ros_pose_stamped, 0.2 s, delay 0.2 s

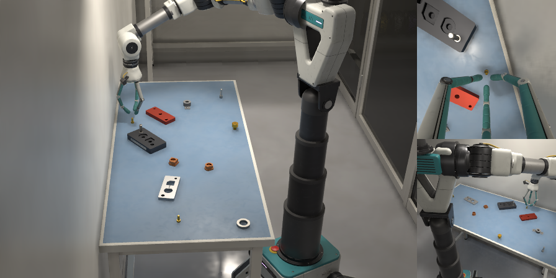R 481 -577 903, 1 0 -100, 28 -96 1, 22, tips 0 -18 199, 15 9 199, -15 9 200. Base. Camera 1282 1504 2113, -42 -75 -52, -88 48 1
pose: {position: {x: 0.4810, y: -0.5768, z: 0.9033}, orientation: {x: 0.990, y: 0.139, z: 0.002, w: 0.002}}
gripper: {position: 0.0224}
thumb: {thumb_x: 0.0000, thumb_y: -0.0180, thumb_z: 0.1992}
index: {index_x: 0.0150, index_y: 0.0087, index_z: 0.1994}
middle: {middle_x: -0.0152, middle_y: 0.0086, middle_z: 0.2000}
base: {forward: 0.0000, left: 0.0000, turn_left: 0.000}

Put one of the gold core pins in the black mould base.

pose: {position: {x: 0.4824, y: -0.5762, z: 0.8972}, orientation: {x: 0.990, y: 0.139, z: -0.001, w: 0.002}}
gripper: {position: 0.0217}
thumb: {thumb_x: 0.0000, thumb_y: -0.0170, thumb_z: 0.1992}
index: {index_x: 0.0146, index_y: 0.0082, index_z: 0.1994}
middle: {middle_x: -0.0153, middle_y: 0.0086, middle_z: 0.1999}
base: {forward: 0.0001, left: 0.0001, turn_left: 0.000}
